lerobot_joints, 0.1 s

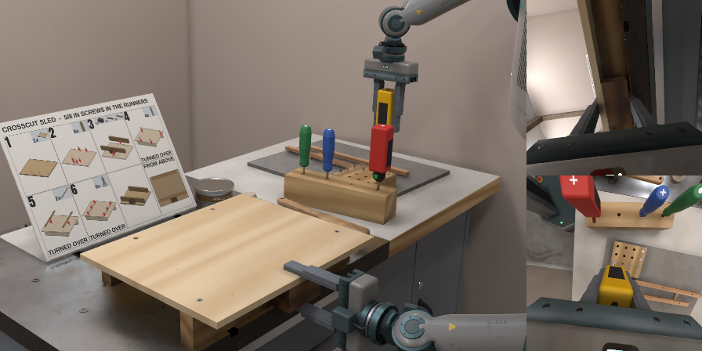R joints 50 104 -78 110 -90 61 -53, 320 -654 185, 1 2 -100, 87 -50 0, 42. L joints -23 -7 -12 98 -70 25 146, 463 -28 42, 85 -53 0, 0 0 -100, 60. Torso joints 910. Base. Camera 310 1064 624, 18 -93 -32, -98 -19 1
{"right_j1.pos": 49.8, "right_j2.pos": 103.6, "right_j3.pos": -77.9, "right_j4.pos": 110.1, "right_j5.pos": -89.9, "right_j6.pos": 60.9, "right_j7.pos": -52.7, "right_grip.pos": 33, "left_j1.pos": -23.3, "left_j2.pos": -7.4, "left_j3.pos": -12.0, "left_j4.pos": 97.7, "left_j5.pos": -69.7, "left_j6.pos": 24.7, "left_j7.pos": 145.5, "left_grip.pos": 47, "t1.pos": 910.2, "forward.pos": 0.0, "left.pos": 0.0, "turn_left.pos": 0.0}

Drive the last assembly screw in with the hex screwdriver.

{"right_j1.pos": 50.9, "right_j2.pos": 105.8, "right_j3.pos": -74.4, "right_j4.pos": 111.8, "right_j5.pos": -87.8, "right_j6.pos": 64.8, "right_j7.pos": -53.1, "right_grip.pos": 25, "left_j1.pos": -23.3, "left_j2.pos": -7.3, "left_j3.pos": -12.0, "left_j4.pos": 97.9, "left_j5.pos": -69.7, "left_j6.pos": 24.7, "left_j7.pos": 145.7, "left_grip.pos": 16, "t1.pos": 910.4, "forward.pos": 0.0, "left.pos": -0.1, "turn_left.pos": 0.0}
